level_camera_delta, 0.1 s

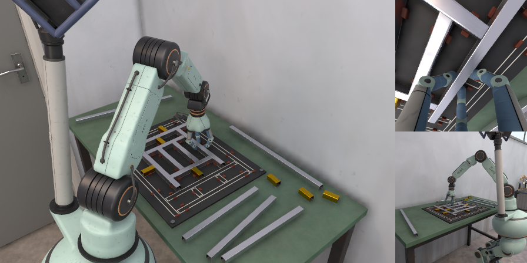R -20 825 1131, 0 100 3, 79 -2 61, 29, tips 0 -19 147, 22 14 147, -20 13 147. Base. Camera 844, -2 56 83, 100 3 0

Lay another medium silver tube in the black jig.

R500500500500500500485t500505498i500498499m501496499 B500500500
